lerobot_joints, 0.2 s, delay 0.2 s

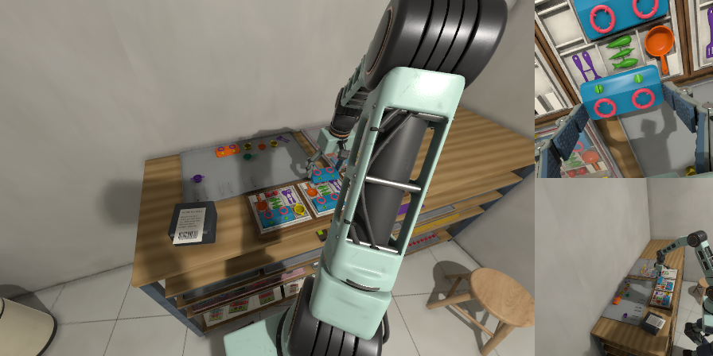R joints 41 27 9 102 0 44 -30, 472 -278 73, 14 -1 -99, 6 100 0, 106. Torso joints 263. Base. Camera -3 108 602, 67 -23 -70, -33 -94 0
{"j1.pos": 41.0, "j2.pos": 27.2, "j3.pos": 8.5, "j4.pos": 101.9, "j5.pos": 0.1, "j6.pos": 44.1, "j7.pos": -30.2, "grip.pos": 77, "t1.pos": 263.2, "forward.pos": 0.0, "left.pos": 0.0, "turn_left.pos": 0.0}

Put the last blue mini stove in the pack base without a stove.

{"j1.pos": 54.4, "j2.pos": 29.4, "j3.pos": 8.0, "j4.pos": 98.3, "j5.pos": 2.2, "j6.pos": 46.6, "j7.pos": -47.3, "grip.pos": 70, "t1.pos": 263.2, "forward.pos": -0.1, "left.pos": -0.2, "turn_left.pos": 0.0}
